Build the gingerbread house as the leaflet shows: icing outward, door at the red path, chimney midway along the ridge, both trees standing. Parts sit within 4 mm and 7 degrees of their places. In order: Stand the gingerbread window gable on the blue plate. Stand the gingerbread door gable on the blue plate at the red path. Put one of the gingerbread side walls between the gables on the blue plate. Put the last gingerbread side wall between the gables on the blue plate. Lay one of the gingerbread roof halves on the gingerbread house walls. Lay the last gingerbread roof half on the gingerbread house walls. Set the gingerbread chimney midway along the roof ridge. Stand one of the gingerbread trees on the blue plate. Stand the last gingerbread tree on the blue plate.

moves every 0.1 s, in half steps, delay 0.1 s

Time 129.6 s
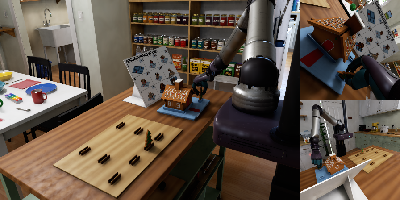C524 R567639576512596524412500547018t515530625i523564626m506564626r490540566l479540559e607518504

R493426483
R490404481
R489388479
R485380478
R474384472496502502500
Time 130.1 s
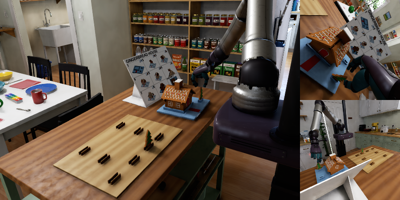C524 R565621573512596524412499547032t515523624i523571626m506570626r490540566l479540559e599504495

R458396463493502502500e428430431
R435416450490502505500e429442435
R414436437489502506500
R399452424486502506500
R389462417486502506500
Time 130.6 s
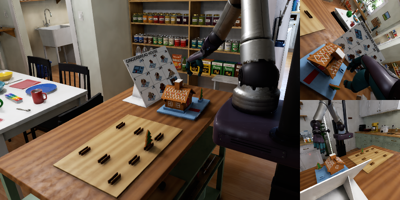C524 R552605564509598518412499548032t515523624i523571626m506570626r490540566l479540559e586493482

R386468415485502508500
R384470413485504508500
R387474410485504508500
R391478409485504508500
R401492401485502508500
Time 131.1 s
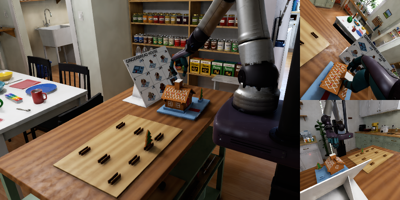C524 R529599547505600508413500550032t515523624i523571626m506570626r490540566l479540559e576487472

R413506393485502508500
R428522385485502508500
R439534379485504511500
R449546374485504511500
R456550378486504509500
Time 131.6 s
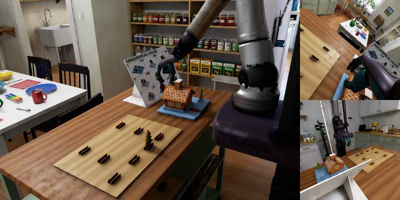C524 R513603524498600498414500552032t515523624i523571626m506570626r490540566l479540559e575486468

R465544397488502508500e525512533
R474532421490502505500e528514538
R482526439492500503500e520514531
R485522447493500502500e494506513
R487522448495500503500e464498489
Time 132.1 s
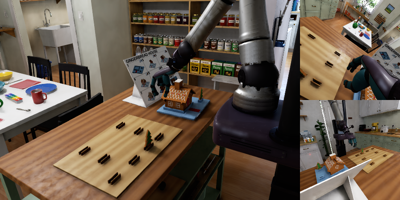C524 R507611508495599491415500553032t515523624i523571626m506570626r490540566l479540559e579488474

R479524439493502505500e433492470
R473532422492502506500
R465540404491504508500
R461546390488504508500
R462548386488504508500e387516453
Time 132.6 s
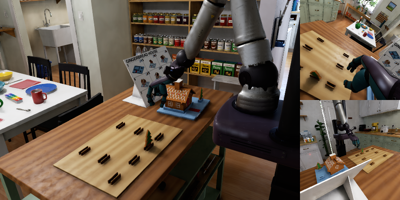C524 R501618492491598485416500554032t515523624i523571626m506570626r490540566l479540559e562488467

R465546394489504506500e392520450
R472540408492502506500e402522448
R479530430495502506500e425520455
R486520453496502504500e447514466
R494510473e472508480
